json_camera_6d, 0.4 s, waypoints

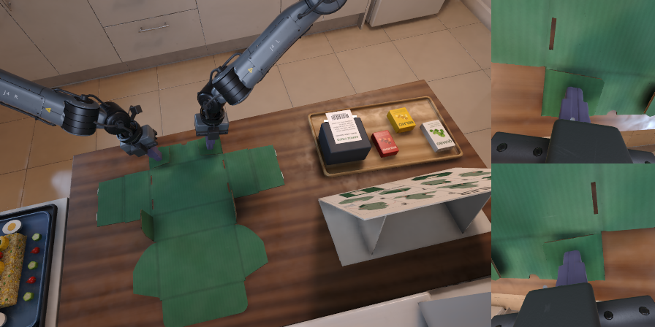R -282 -26 941, 31 45 84, -93 33 16, 0. L -116 -63 947, -15 55 82, -97 9 -24, 0. Base. Camera 1594, -7 -48 -87
{"right": {"position": [-0.282, -0.026, 0.941], "rotation": [0.206, 0.831, -0.516, -0.929, 0.332, 0.164], "gripper": 0.000}, "left": {"position": [-0.116, -0.063, 0.947], "rotation": [0.209, 0.831, -0.516, -0.966, 0.092, -0.242], "gripper": 0.000}, "base": [0.000, 0.000, 0.000]}

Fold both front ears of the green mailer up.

{"right": {"position": [-0.297, -0.053, 0.872], "rotation": [0.207, 0.833, -0.514, -0.937, 0.320, 0.140], "gripper": 0.000}, "left": {"position": [-0.127, -0.086, 0.876], "rotation": [0.114, 0.834, -0.540, -0.980, 0.005, -0.200], "gripper": 0.040}, "base": [0.000, 0.000, 0.000]}
